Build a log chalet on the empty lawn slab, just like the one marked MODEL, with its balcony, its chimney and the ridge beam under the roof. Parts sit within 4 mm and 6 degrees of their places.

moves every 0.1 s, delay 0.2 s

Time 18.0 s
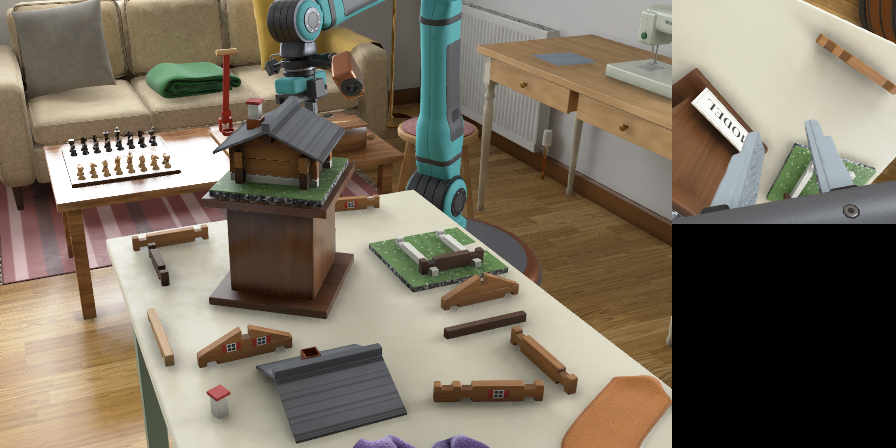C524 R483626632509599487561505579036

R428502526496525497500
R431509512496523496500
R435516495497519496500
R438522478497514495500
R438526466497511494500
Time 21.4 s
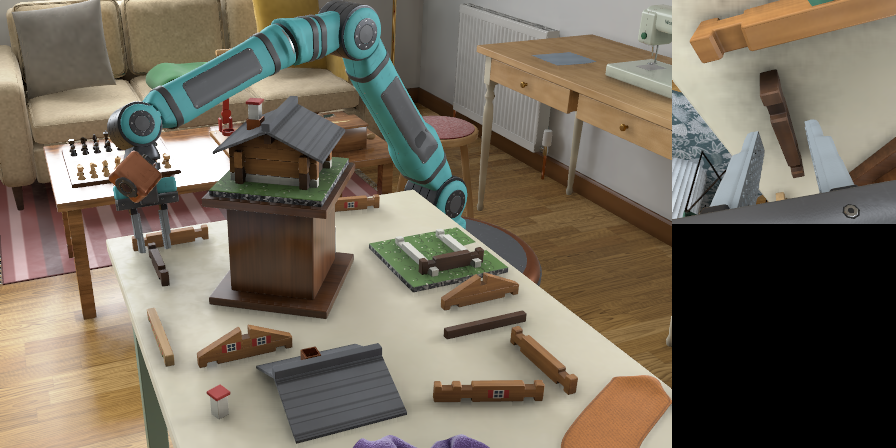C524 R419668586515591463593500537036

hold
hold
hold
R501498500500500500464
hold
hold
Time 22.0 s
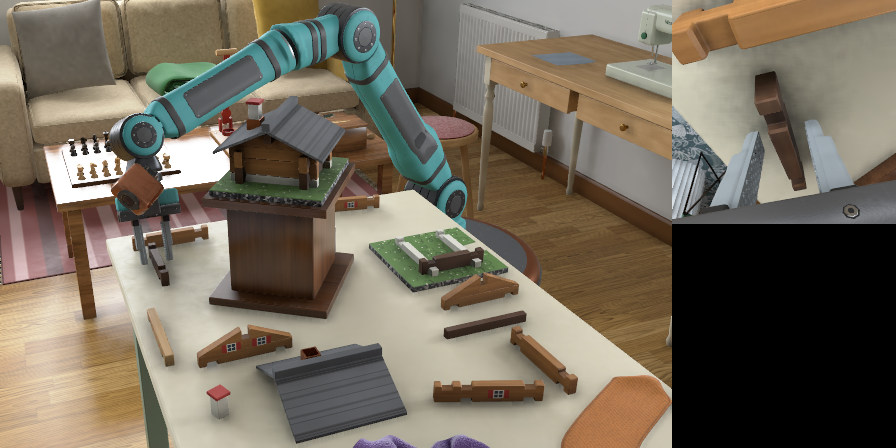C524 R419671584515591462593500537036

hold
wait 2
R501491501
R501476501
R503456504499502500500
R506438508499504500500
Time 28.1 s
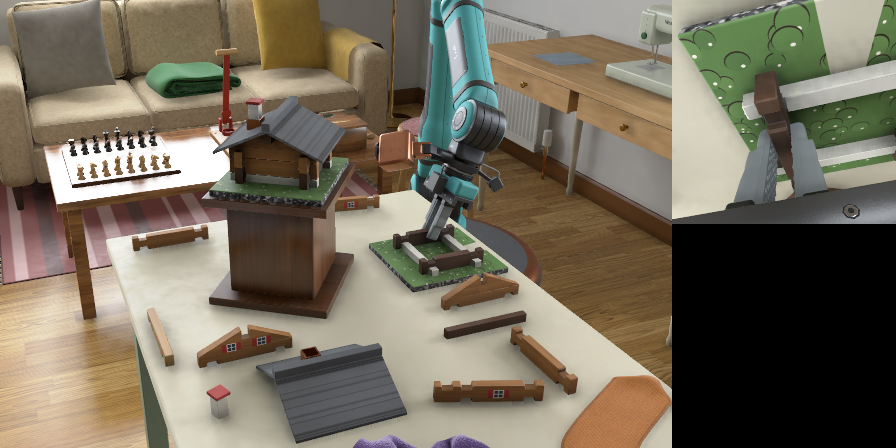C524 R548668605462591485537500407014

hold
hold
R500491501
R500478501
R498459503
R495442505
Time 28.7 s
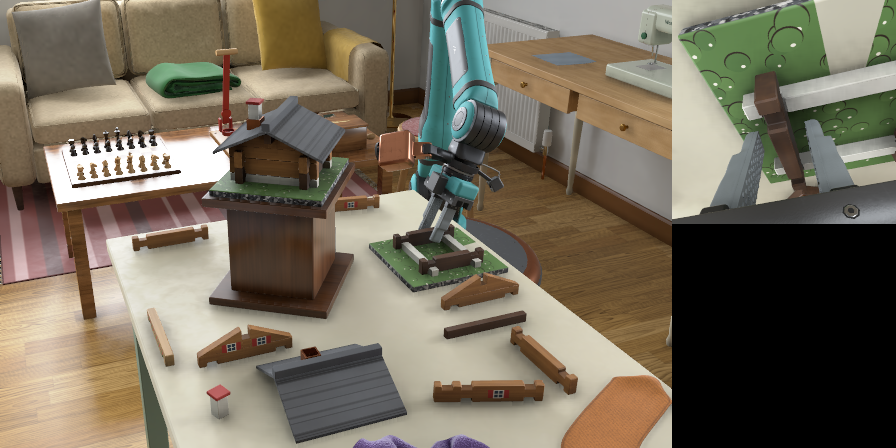C524 R549665605462591485537500407036

R485440513
R472452523
R458471534
R447485543500500500500
R441494549
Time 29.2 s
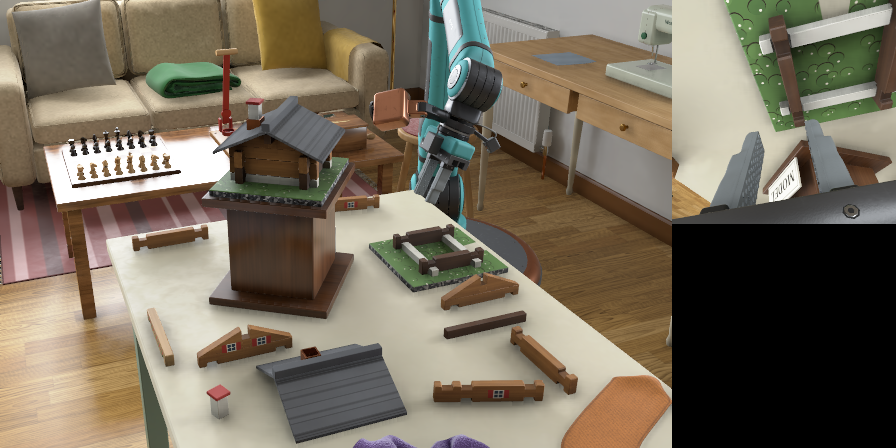C524 R540645611462591485537500407036

R438498552
R437499551
R436500549
R433500544501500499500
R429500538501500498500
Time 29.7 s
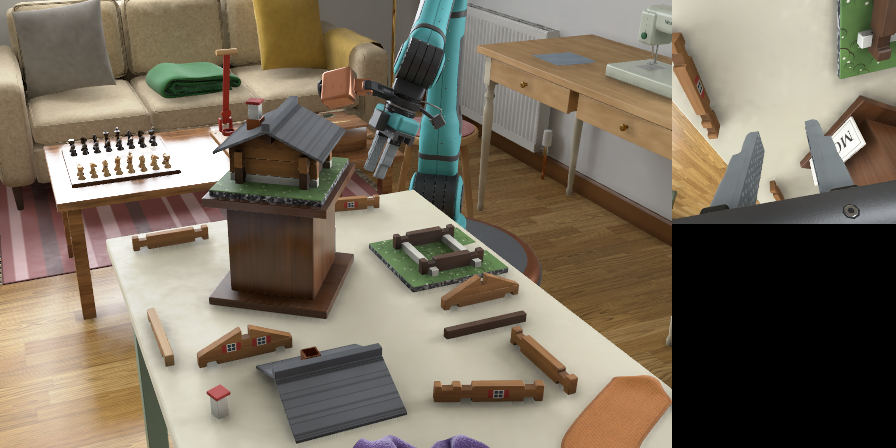C524 R517643631463592484538499407036

R426500527502500497500
R423500516503501496500
R422500503503501494500
R423500491503501493500
R426500480504500492500
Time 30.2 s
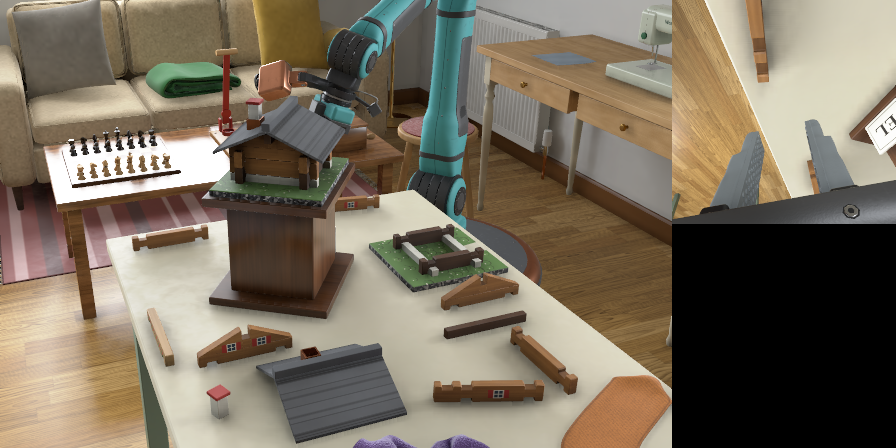C524 R482643644469594487537499407036

R429500470504500491500
R432501463505500490500
R435501458505500490500
R438500455504500490500
R439500454504501490500
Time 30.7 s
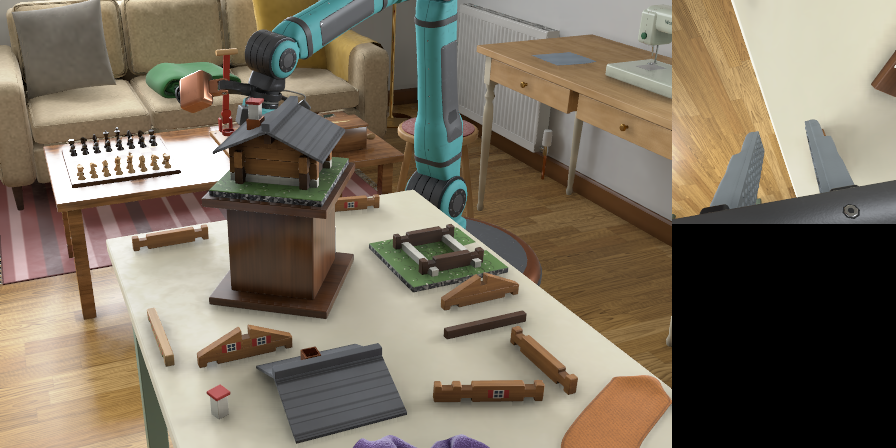C524 R451644631484598493537500407036

R443502456504501491500
R448509461504500492500
R460520470503500493500
R475534481
R488539490500500498500
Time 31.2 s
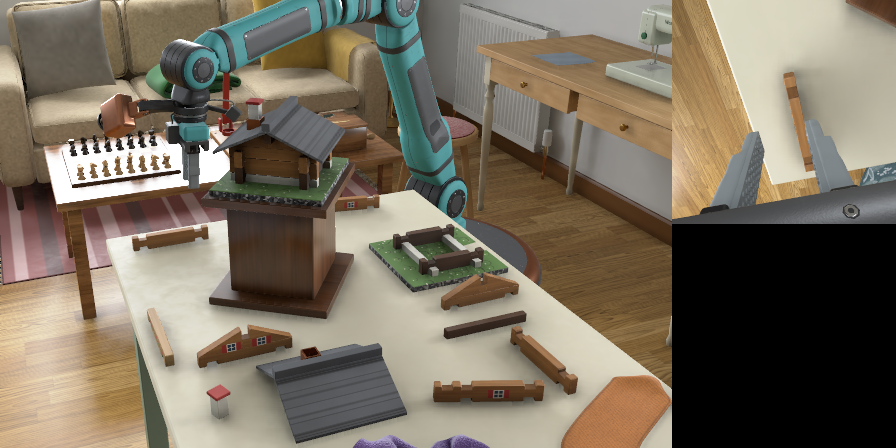C524 R426647613498600499537500407036

R496533496
R499521499
R501510500500500500500
hold
hold
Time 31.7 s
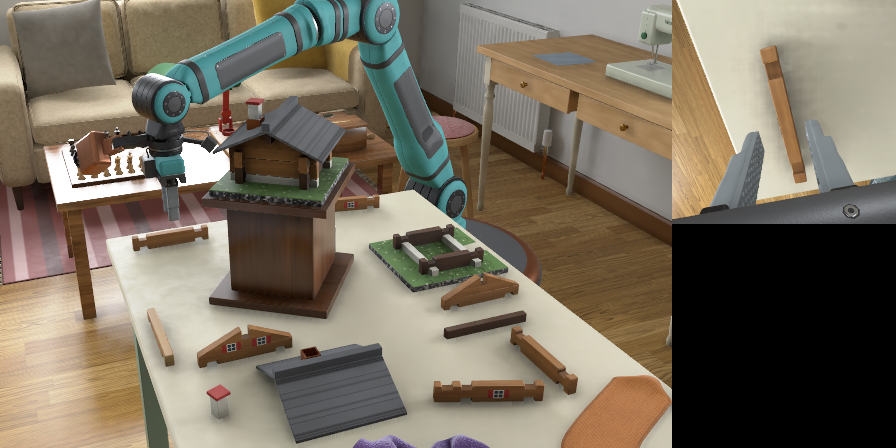C524 R422660611500600500537500407036

hold
hold
hold
R502498500
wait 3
R499505500
R497513499
R496521498
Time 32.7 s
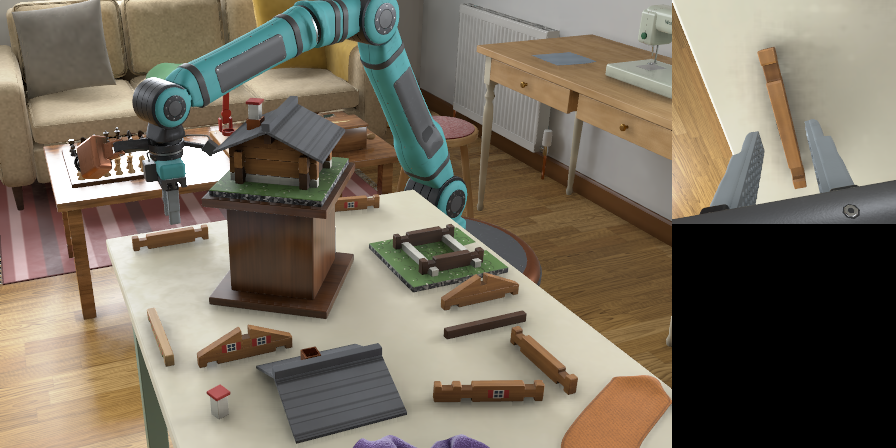C524 R423660610500600500537500407036

R497525498
R499522499
R500516501
R501508501
hold
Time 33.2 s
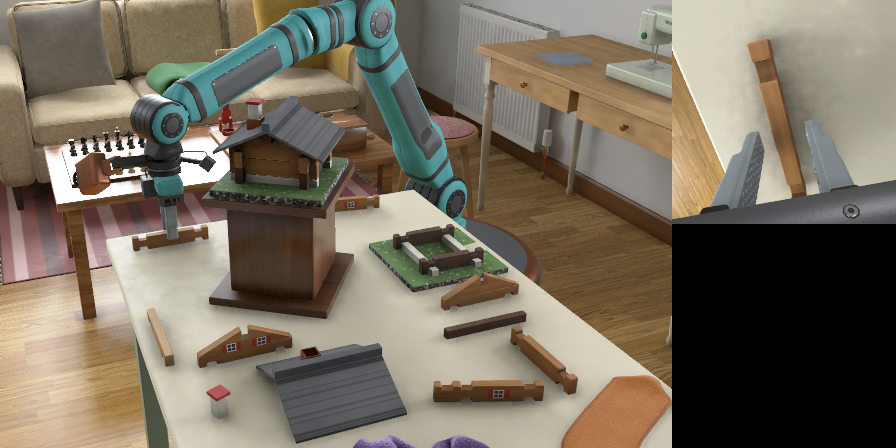C524 R421670610500600500537500407036

hold
hold
R501498500500500500464
hold
hold
hold
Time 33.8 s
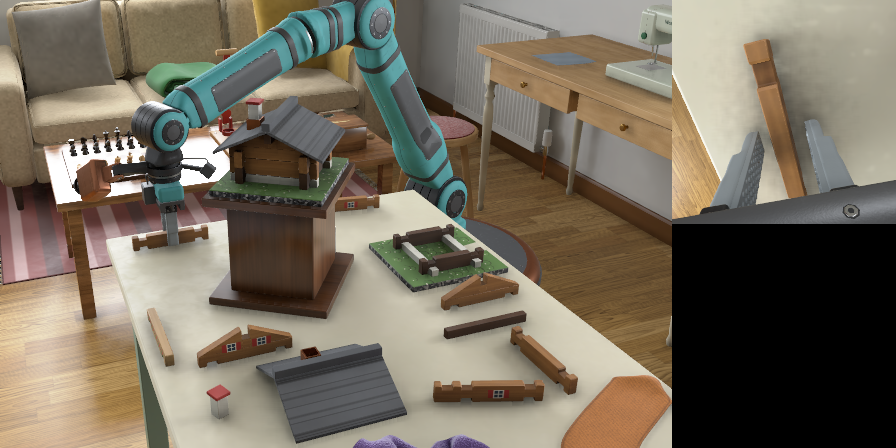C524 R421672610500600500537500407015

R501496501
R501485501
R502470502
R510454508500503501500
R521445516500506501500
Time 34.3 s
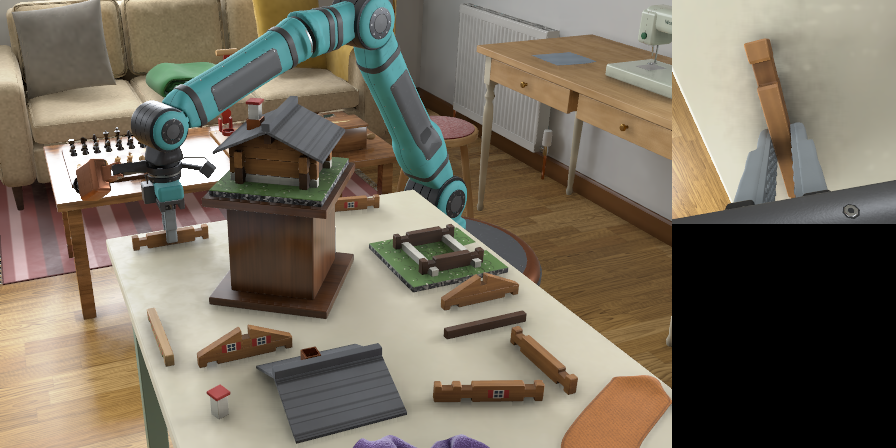C524 R421669610500600500537500407013

R538453529500511500500
R552467538500515500500
R562484542500518500500
R567492539500519500500
R571497530500521499500
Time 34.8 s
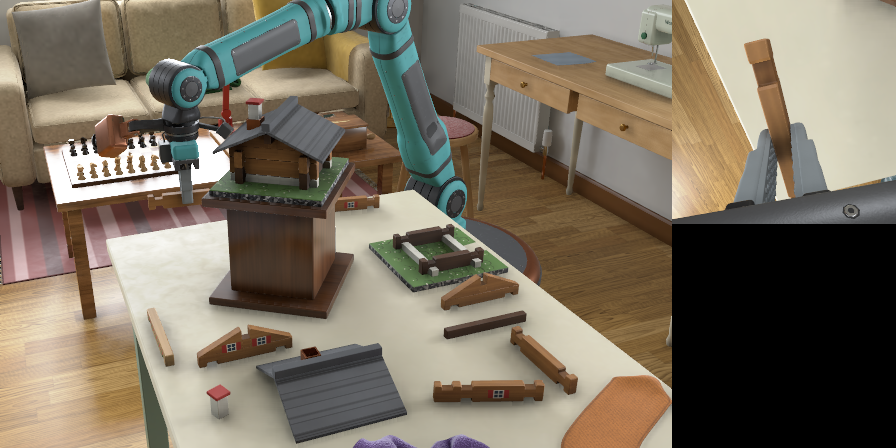C524 R437651622499600499520500402013

R575499519501523499500
R578499507501524499500
R579499498501524500500
R579498490500524500500
R578499484500524499500
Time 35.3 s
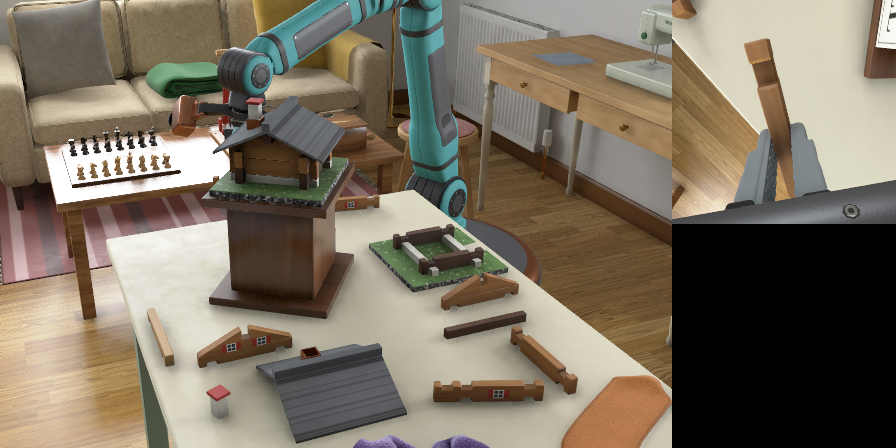C524 R470651629499600500486500401013

R577499479500524499500
R576499476500524499500
R576499473500524499500
R575498472499524499500
R575498470499524499500
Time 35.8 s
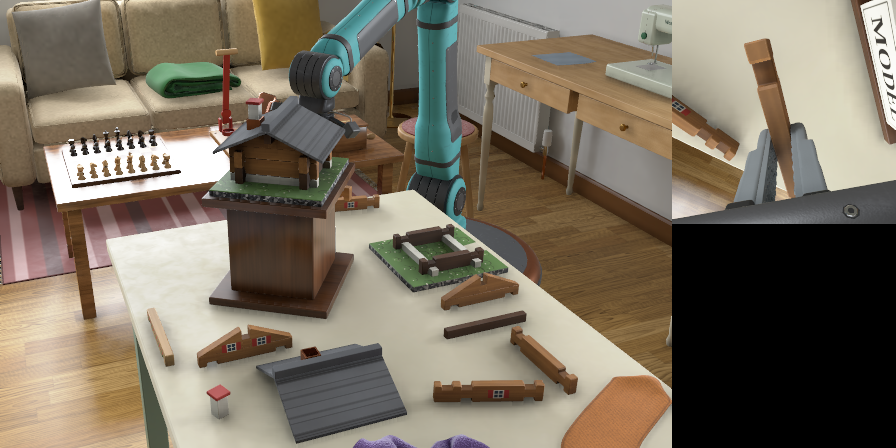C524 R500651621499600500454500411013

R574498470500524499500
R574499469500524499500
R574499469500523499500
R573500470500523499500
R570502471500522499500
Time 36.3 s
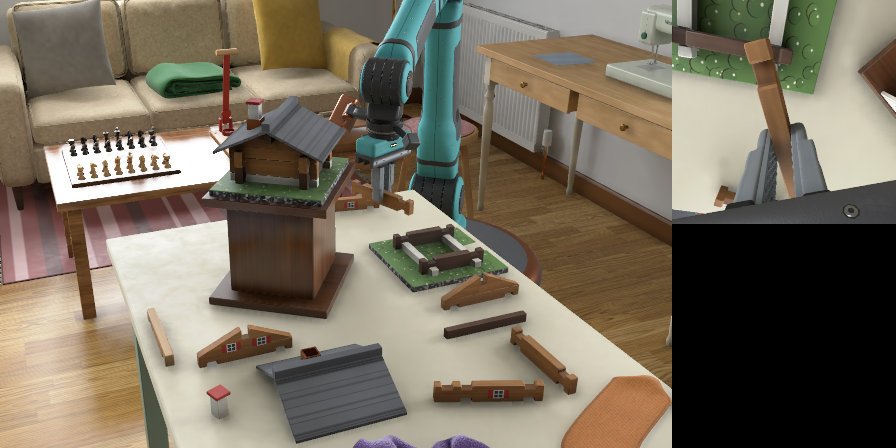C524 R532651608499600500425499434013

R561506474499519499500
R550511479499515499500
R534514486499510499500
R520514492500506499500
R509510496
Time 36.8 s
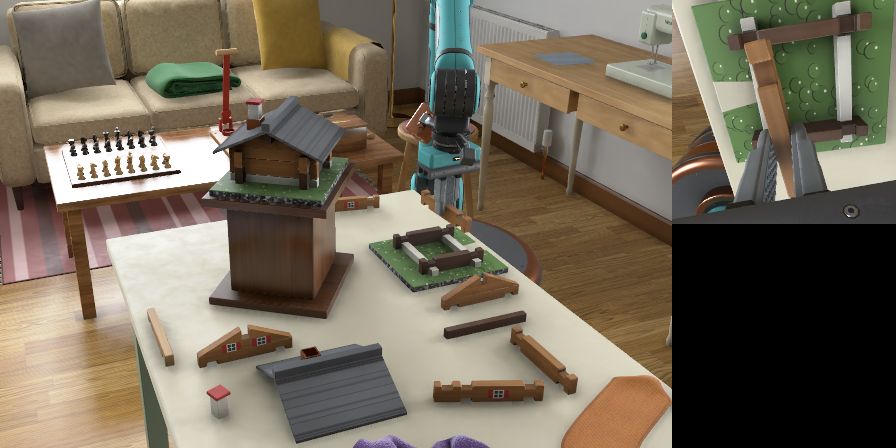C524 R559653597499600500409499459013

hold
hold
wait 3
R498499501
hold
R498499501
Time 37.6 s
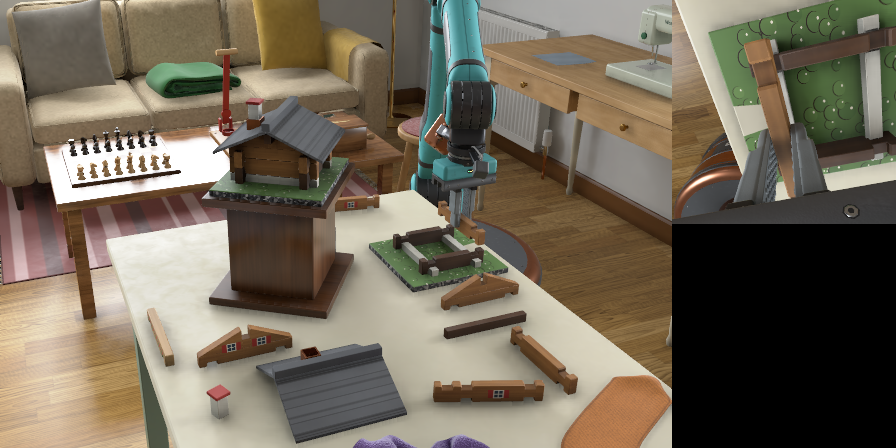C524 R562657595500600500407500462013

hold
hold
hold
R500506501500501500500
R500512501
R500516501
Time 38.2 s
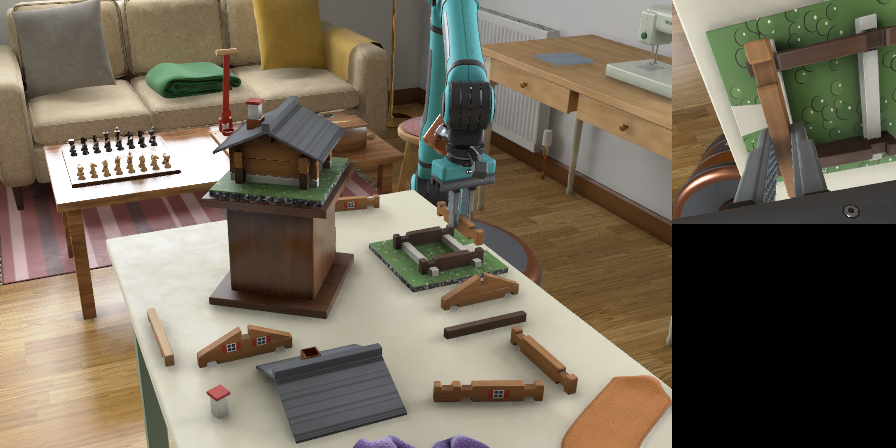C524 R562658595500600500407500463013

R500514501
R500510501
R499508501
R499506501
R499504501
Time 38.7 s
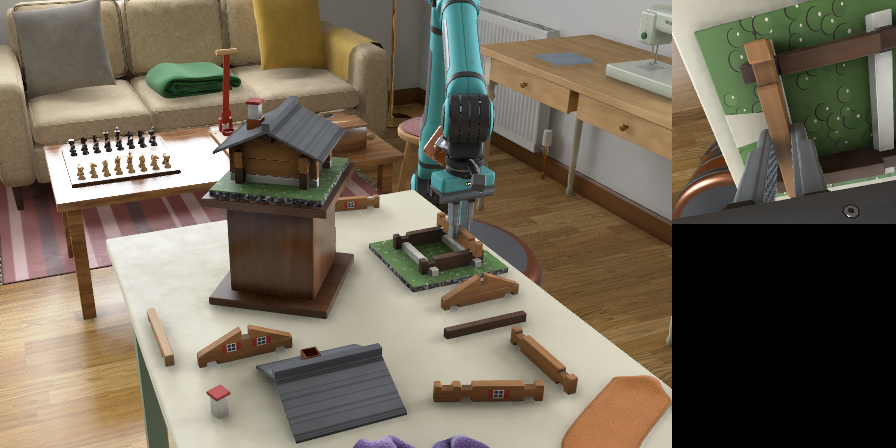C524 R562664595500600500407500463013

R500502501
hold
hold
hold
R500499501500500500523
hold
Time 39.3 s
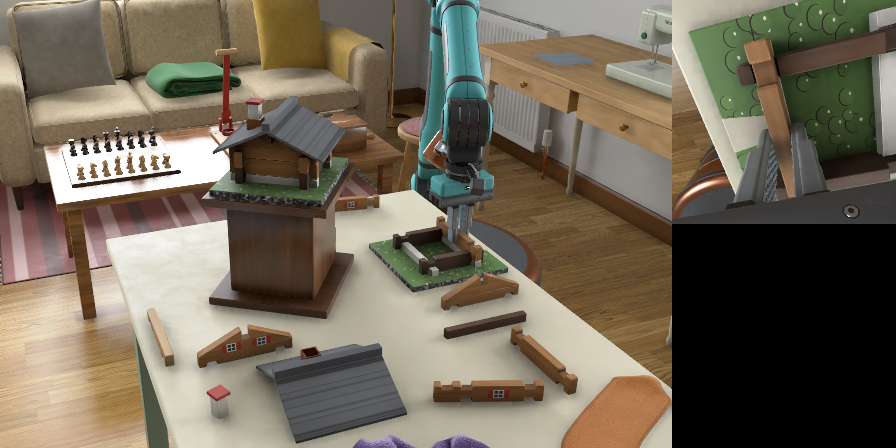C524 R562665595500600500407500463013

hold
hold
R500497501
R500485500
R501471496
R505463477
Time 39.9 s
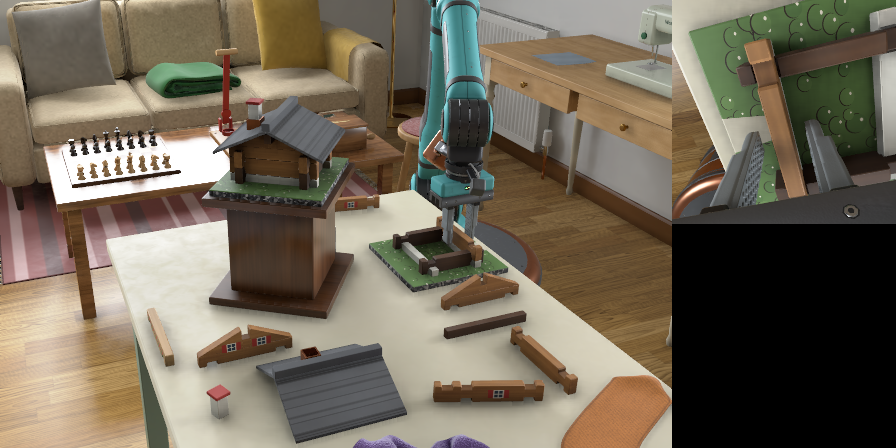C524 R562665595500600500407500463036

R509465456
R513477436
R516488425
R518495420
R518498419
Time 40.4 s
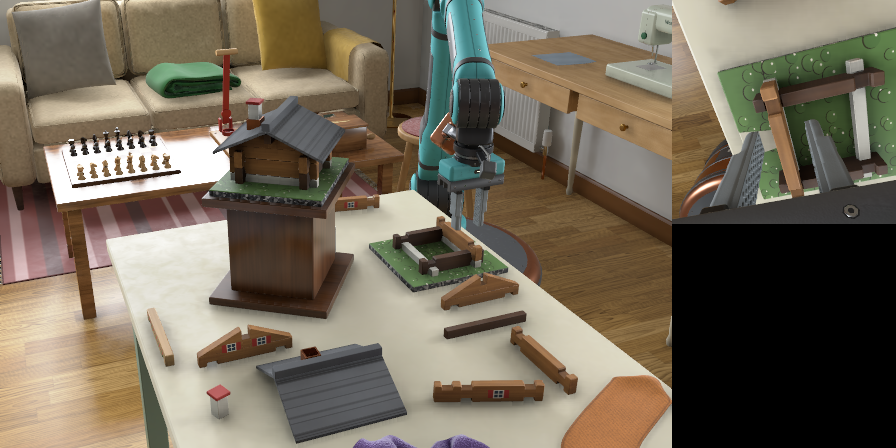C524 R565652575500600500407500463036

R518499419
R518499419
R518500419
R517500419
R517502421
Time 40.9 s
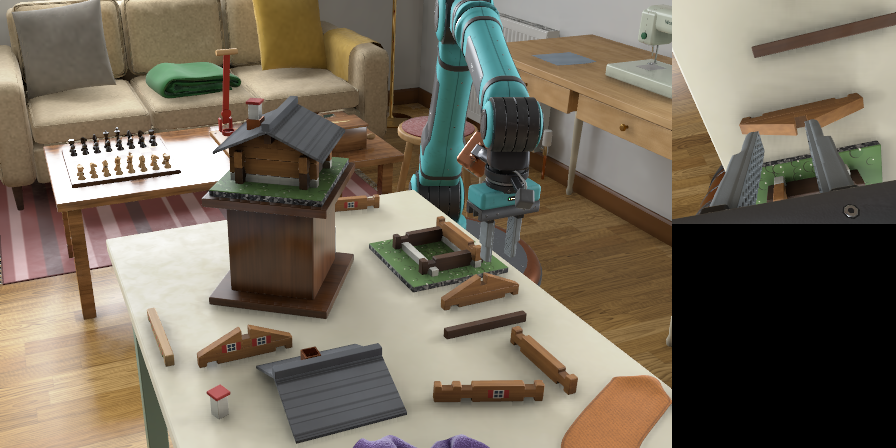C524 R573651540500600501407500463036

R517504423
R515510431
R512517441
R508520460
R505520477
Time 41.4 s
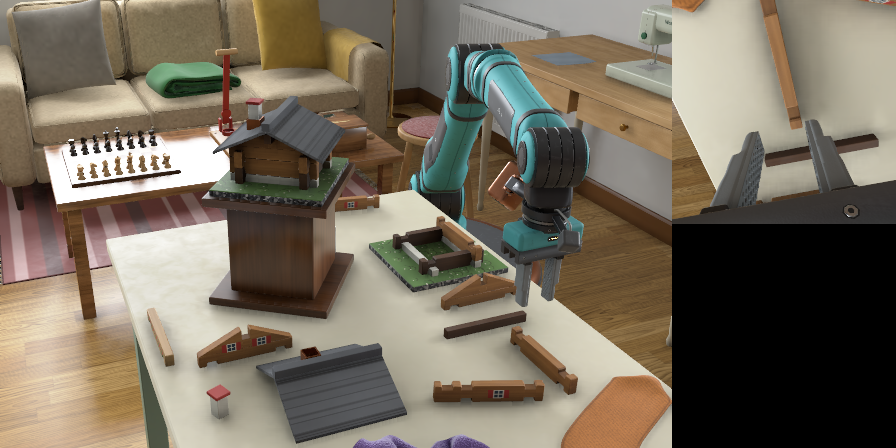C524 R579654507500600501407500463036

R502513491
hold
hold
hold
R499506505
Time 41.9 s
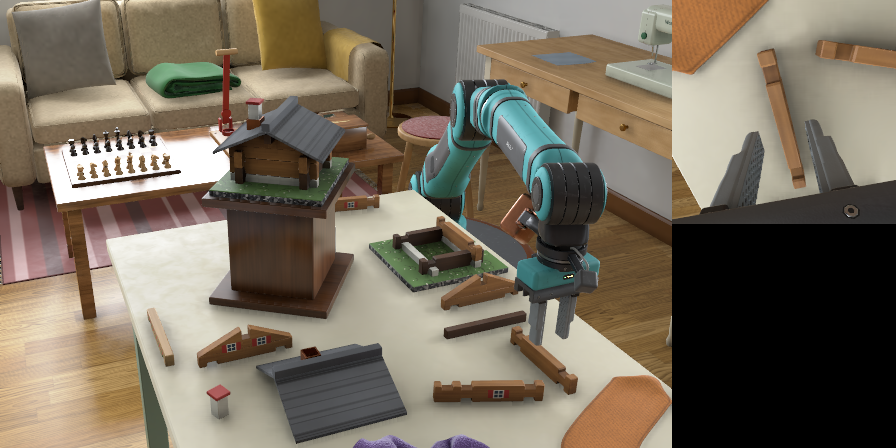C524 R581660501500600500407500463036

R498514507
R497521509
R498524507
R498522504
R499516502
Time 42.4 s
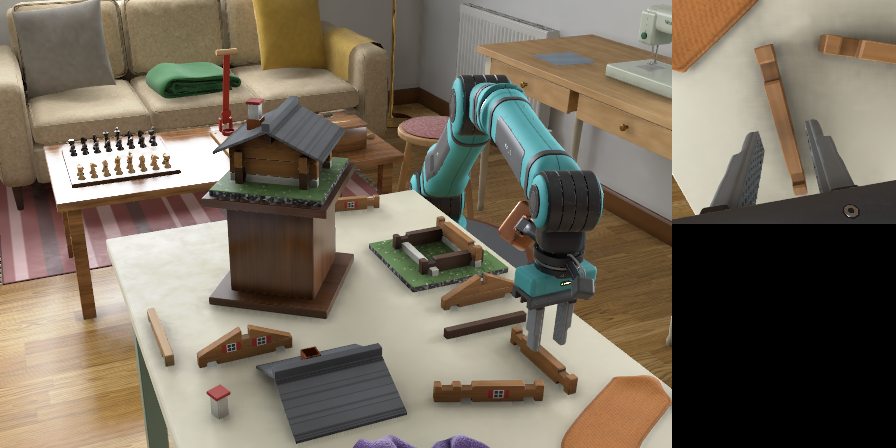C524 R580667503500600500407500463036

R499508501
hold
hold
hold
R500499502500500500464
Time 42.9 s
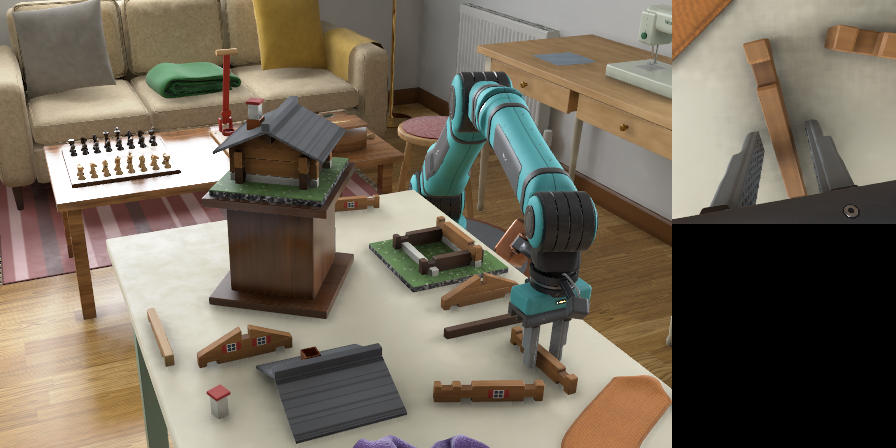C524 R580672503500600500407500463036

hold
hold
R499498501
R499490501
R499476501
R496459508
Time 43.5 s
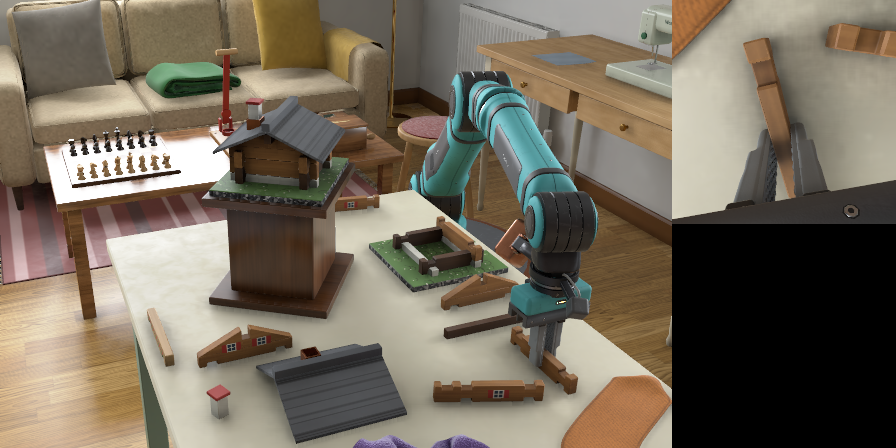C524 R580672503500600500407500463013

R490446521
R481447539
R473460557
R467477569
R465490574
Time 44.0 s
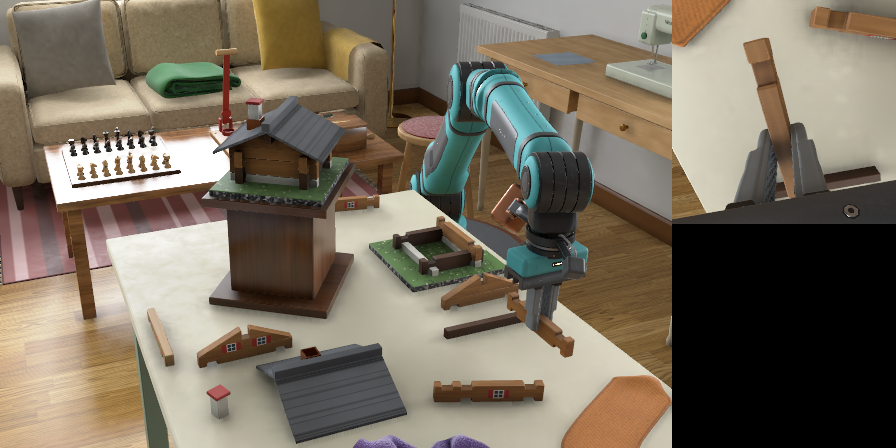C524 R576654512500600500407500463013

R463496575
R463498576
R463498576
R464498576
R464499576
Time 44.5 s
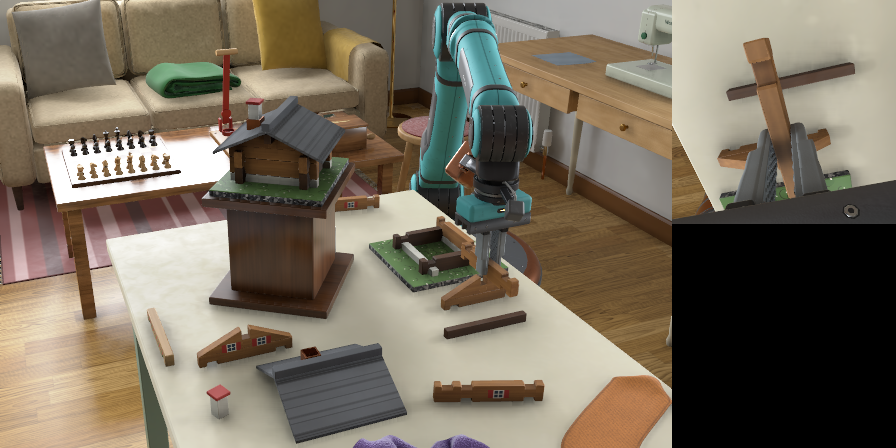C524 R561651544500600499407500463013

R464500576
R465503571
R469507563
R476512548
R485515531
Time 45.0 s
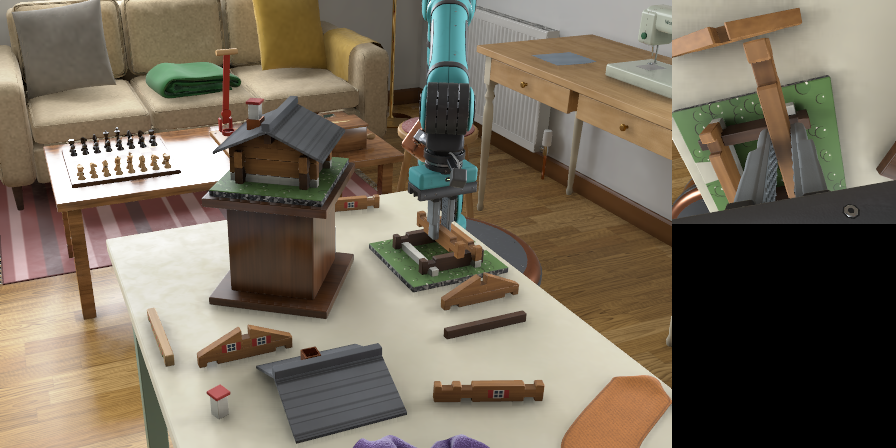C524 R546652576500600499407500463013

R493513516
hold
R499502503
hold
hold
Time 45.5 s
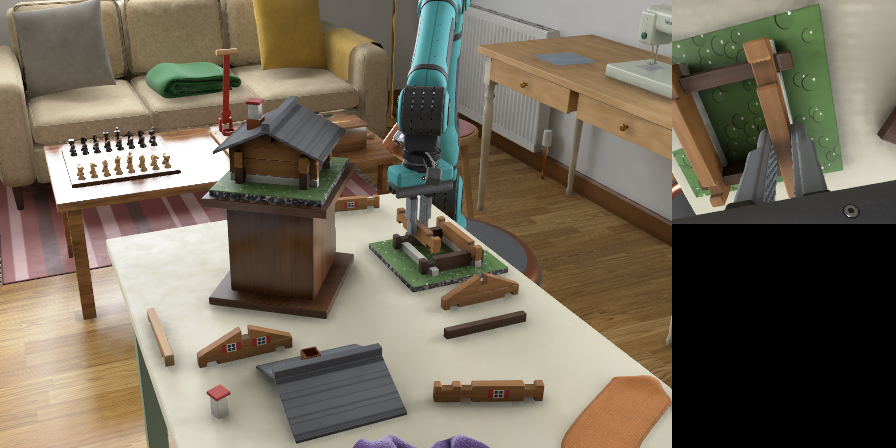C524 R541657587500600500407500463013

hold
R500505500
R501512500
R501515500
R500514500500499500500
R500510501
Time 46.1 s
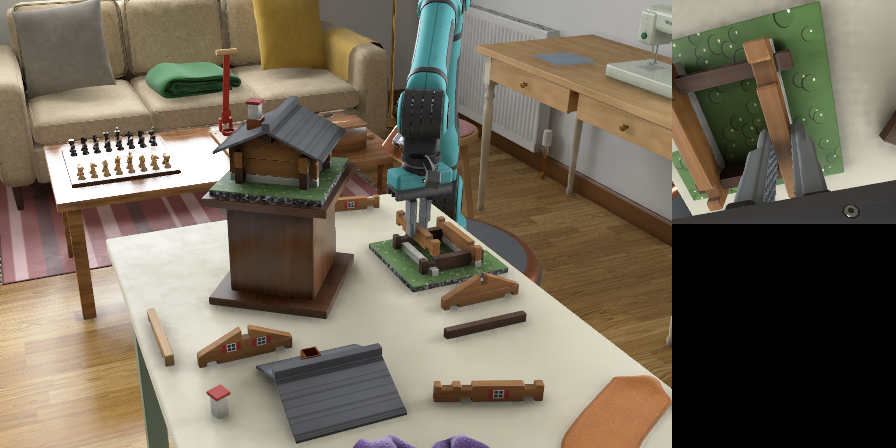C524 R541660587500600500407500463013

R500508501
R500506501
R500505501
hold
hold
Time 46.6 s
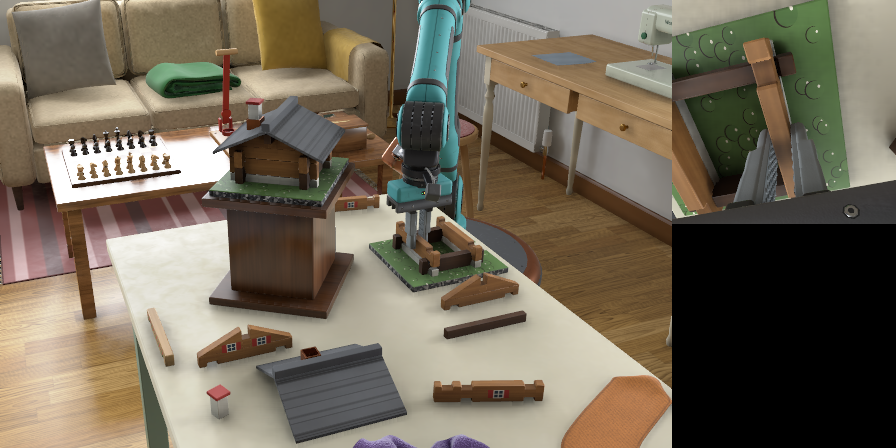C524 R541664587500600500407500463013

hold
R500499501500500500523
hold
hold
hold
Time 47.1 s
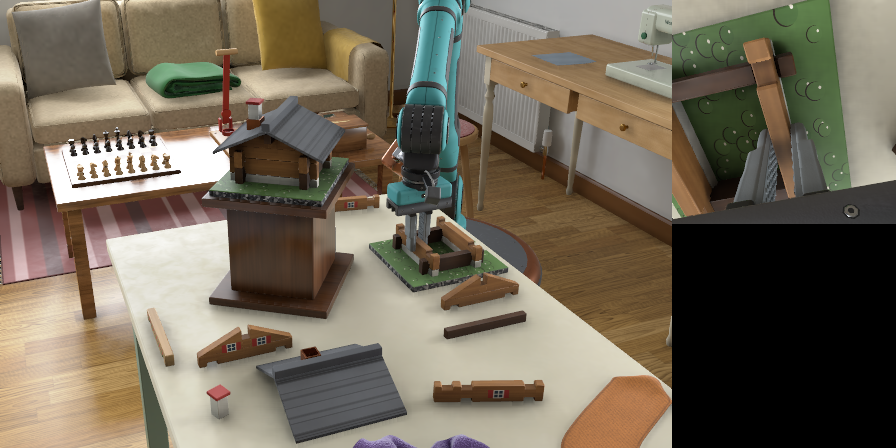C524 R541665587500600500407500463036

R500498501
R500489501
R499476502
R494466511499494500500
R487463527499484500500
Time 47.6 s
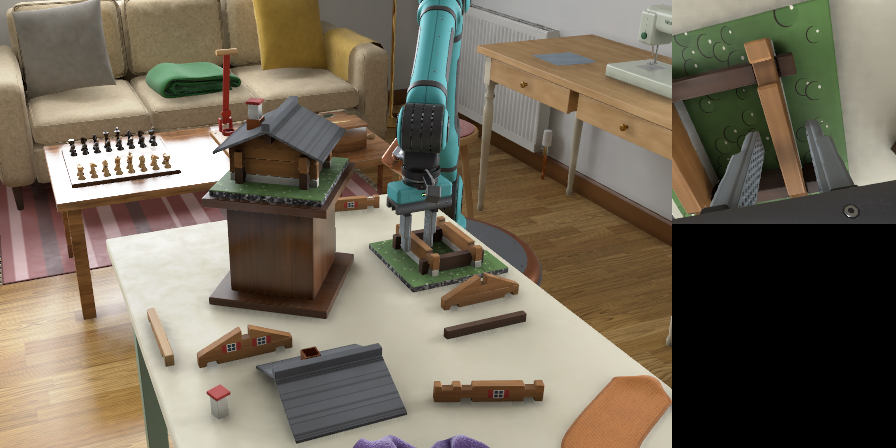C524 R541662587500600500407500463036

R478470546500472500500
R471481560500463500500
R466492569500458500500
R465497573500455500500
R464499575500454501500
